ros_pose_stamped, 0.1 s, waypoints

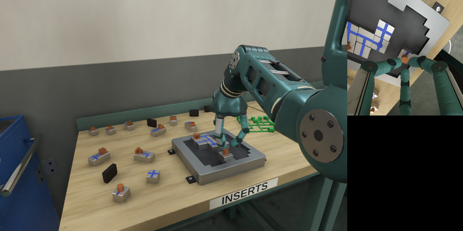R 403 -47 87, 0 -1 -100, -100 -6 0, 16, tips 0 -16 151, 15 9 152, -14 8 151. Base. Camera -42 223 366, 91 -23 -36, -27 -96 -5
pose: {position: {x: 0.4029, y: -0.0468, z: 0.0865}, orientation: {x: 0.730, y: -0.684, z: 0.004, w: 0.004}}
gripper: {position: 0.0163}
thumb: {thumb_x: 0.0000, thumb_y: -0.0165, thumb_z: 0.1512}
index: {index_x: 0.0149, index_y: 0.0086, index_z: 0.1516}
middle: {middle_x: -0.0136, middle_y: 0.0078, middle_z: 0.1513}
base: {forward: 0.0000, left: 0.0000, turn_left: 0.000}

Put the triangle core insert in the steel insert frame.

pose: {position: {x: 0.4032, y: -0.0467, z: 0.0868}, orientation: {x: 0.730, y: -0.684, z: 0.003, w: 0.004}}
gripper: {position: 0.0192}
thumb: {thumb_x: 0.0000, thumb_y: -0.0185, thumb_z: 0.1522}
index: {index_x: 0.0157, index_y: 0.0085, index_z: 0.1524}
middle: {middle_x: -0.0155, middle_y: 0.0088, middle_z: 0.1522}
base: {forward: -0.0003, left: 0.0000, turn_left: 0.001}
